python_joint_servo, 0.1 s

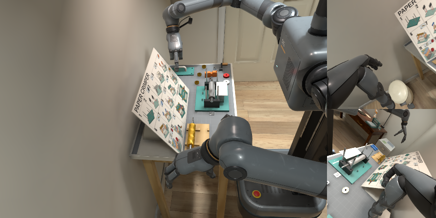R joints 72 78 -60 99 129 -75 -61, 549 -219 965, 2 -1 -100, -9 100 -1, 69, tips 17 -11 123, 24 35 73, 6 115 124, -12 33 68. L joints -25 87 38 105 -92 68 -172, 478 426 998, 0 0 -100, -100 -1 0, 96, tips 17 13 122, 29 -106 123, 6 -107 125, -18 -107 121. Torso joints 565. Base. Camera 441 776 1609, 16 -70 -69, -99 -10 -14
right.servo_j([1.263, 1.366, -1.055, 1.720, 2.245, -1.314, -1.070])
right.gripper.move(0.069)
right.move_thumb(0.017, -0.011, 0.123)
right.move_index(0.024, 0.035, 0.073)
right.move_middle(0.006, 0.115, 0.124)
right.move_ring(-0.012, 0.033, 0.068)
left.servo_j([-0.431, 1.523, 0.662, 1.827, -1.603, 1.180, -3.005])
left.gripper.move(0.096)
left.move_thumb(0.017, 0.013, 0.122)
left.move_index(0.029, -0.106, 0.123)
left.move_middle(0.006, -0.107, 0.125)
left.move_ring(-0.018, -0.107, 0.121)
torso.move(0.565)
base.move(0.000, 0.000, 0.000)

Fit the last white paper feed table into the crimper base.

right.servo_j([1.212, 1.369, -1.049, 1.611, 2.249, -1.356, -1.150])
right.move_thumb(0.017, -0.010, 0.123)
right.move_index(0.023, 0.035, 0.073)
right.move_ring(-0.012, 0.032, 0.069)
left.servo_j([-0.429, 1.526, 0.659, 1.825, -1.602, 1.178, -3.005])
base.move(0.000, 0.000, 0.001)
